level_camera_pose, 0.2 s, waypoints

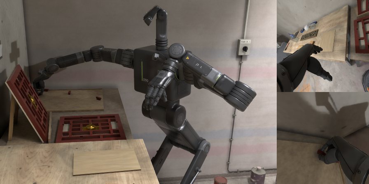R -643 621 1921, 0 100 0, -93 0 36, 5, tips 15 33 125, 16 63 125, 6 44 74, -10 40 66, -22 39 60. L 81 416 1182, 0 100 0, 70 0 72, 96, tips 15 12 123, 21 -106 124, 4 -106 125, -13 -107 122, -28 -104 102. Base. Camera 1497, 1 30 95, 100 -2 0
R339655730500600500407500536005t500500500i500500500m500500500r500500500l500500500 L520604546500600500570500572096t500500500i500500500m500500500r500500500l500500500 B500500500

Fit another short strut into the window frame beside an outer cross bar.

R339655730500600500407500536000t500505500i500496500l501500499
